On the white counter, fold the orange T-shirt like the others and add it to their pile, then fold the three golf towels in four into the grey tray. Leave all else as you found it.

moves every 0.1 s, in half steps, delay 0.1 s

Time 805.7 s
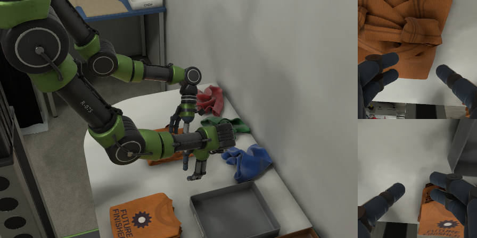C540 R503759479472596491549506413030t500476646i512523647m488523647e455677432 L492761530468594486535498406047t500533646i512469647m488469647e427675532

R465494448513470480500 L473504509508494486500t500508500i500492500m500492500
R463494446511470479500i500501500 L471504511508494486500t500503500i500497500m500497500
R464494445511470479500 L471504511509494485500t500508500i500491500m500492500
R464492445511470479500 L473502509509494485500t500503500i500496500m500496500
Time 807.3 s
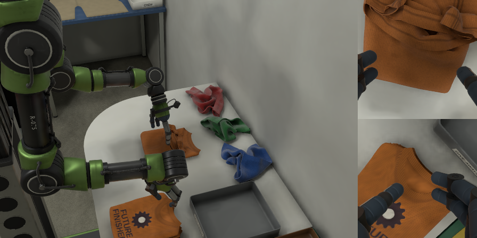C540 R484756448516598514591491460034t500474646i512525647m488525647e408683413 L477764537499600500546500411099t500559646i512443647m488442647e393684523

hold
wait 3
R497500500
R499502502
hold
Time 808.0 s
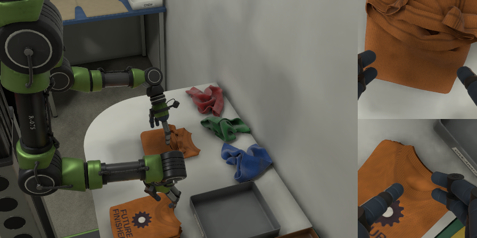C540 R483756447517597515591490461034t500474646i512525647m488525647e408682413 L477764537500600500547500412100t500559646i512442647m488442647e392684522

hold
hold
L498508499
L497516500
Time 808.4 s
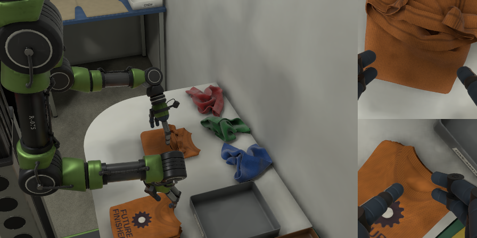C540 R484756447517597514591490461034t500474646i512525647m488525647e408682413 L477764537500600500547500412100t500559646i512442647m488442647e392684522

L496528499
L496534499
L494540498
L497540498
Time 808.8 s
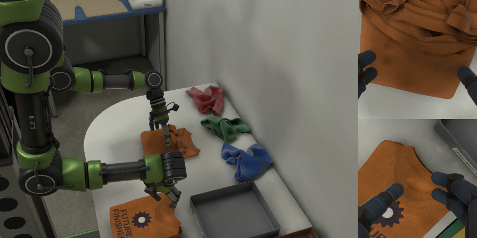C540 R484756447517597515591490461034t500474646i512525647m488525647e408682413 L477768537500600500547500412100t500559646i512442647m488442647e393684523

L495540496
L494540498
L494536498
L496528499503500500500
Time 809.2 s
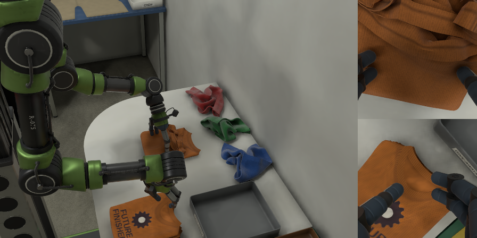C540 R484756447517597515591490461034t500474646i512525647m488525647e408682413 L476776536500600500547500411100t500559646i512442647m488442647e395684524

L497518500
hold
hold
L498500499
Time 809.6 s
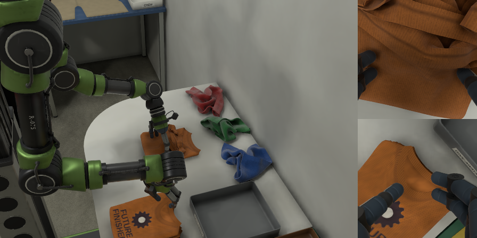C540 R484756447517597515591490461034t500474646i512525647m488525647e408682413 L476779537500600501547501411100t500559646i512442647m488442647e396683524

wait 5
Lt500501500
hold
hold
L498500499500504500500t500500499
L498500499500510500500
L497500498500520500500
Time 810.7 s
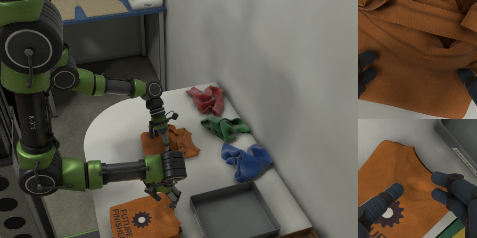C540 R484756447517597515591490461034t500474646i512525647m488525647e408682413 L476779536500600501546501411100t500560646i512442647m488442647e396683524

L495500496500528500500
L495500494500534500500t500500501
L495500494500538500500
L495500494500540500500
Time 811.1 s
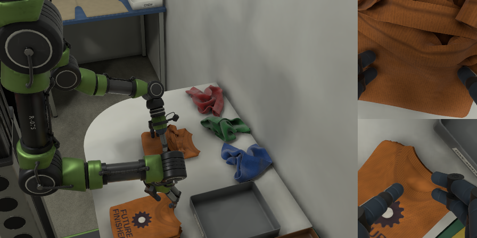C540 R484756447517597515591490461034t500474646i512525647m488525647e408682413 L476779536500600501534501406100t500559645i512442647m488442647e398683525

L495500494499540502500
L495500494499540502500
L495498494500540500500
L495498494500540500500
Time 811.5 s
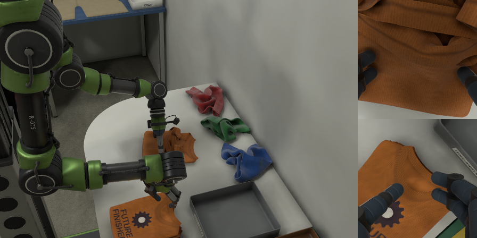C540 R484756447517597515591490461034t500474646i512525647m488525647e408682413 L475780535500600501511501401100t500559646i512442647m488442647e401683526

L493500492500542500500
L495500494500542500500
L495498494500540500500
L495498494499540502500
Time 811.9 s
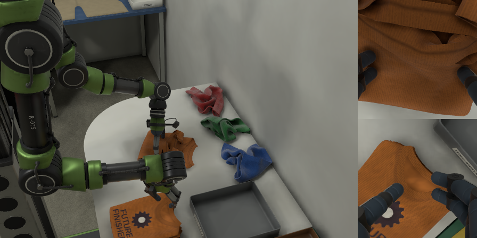C540 R484756447517597515591490461034t500474646i512525647m488525647e408682413 L474779534500600501488501401100t500559646i512442647m488442647e404682527

L493500492499540502500t500499499
L495500494499542502500
L495500494500540500500
L495498494500540500500
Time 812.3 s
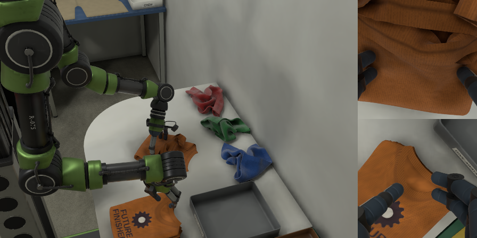C540 R484756447517597515591490461034t500474646i512525647m488525647e408682413 L474779533500600501465501406099t500558645i512442647m488442647e407682527

L495498494500540500500t500501500
L495498494500542500500
L495500494500542500500
L495500494500540500500
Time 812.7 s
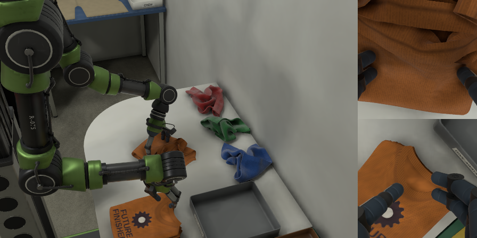C540 R484756447517597515591490461034t500474646i512525647m488525647e408682413 L473779532500600501445501417100t500559645i512442647m488442647e409681527

L495500494500540500500t500500501
L493498492499540502500
L493498492499540502500
L495498494500540500500
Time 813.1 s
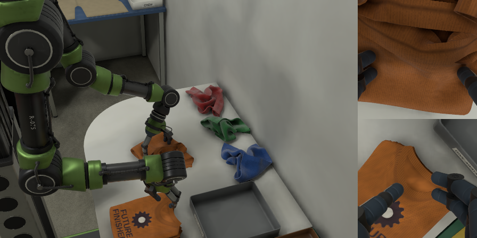C540 R484756447517597515591490461034t500474646i512525647m488525647e408682413 L472779531500600500427501432100t500559646i512442647m488442647e411681527

L495500494500536500500
L496500495500530500500
L495500496500522500500
hold
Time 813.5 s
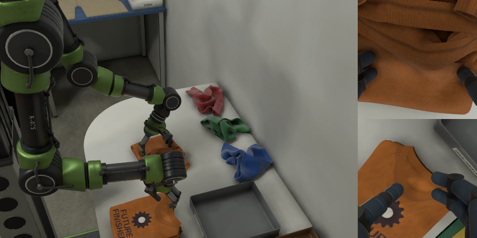C540 R484756447517597515591490461034t500474646i512525647m488525647e408682413 L472779530500600500414500449100t500559646i512442647m488442647e413681526

hold
Lt500501499
hold
hold
hold
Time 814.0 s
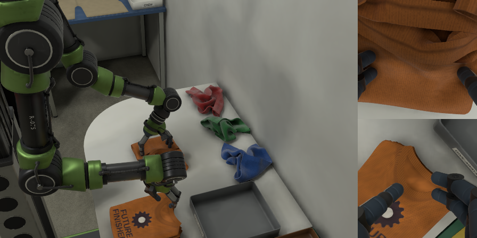C540 R484756447517597515591490461034t500474646i512525647m488525647e408682413 L472779530500600500412500453101t500560645i512442647m488442647e413681526

hold
L498498499500504500500
L498498496500510500500
L498500493500518500500t500500501
L496500489500526500500
L495500486500532500500
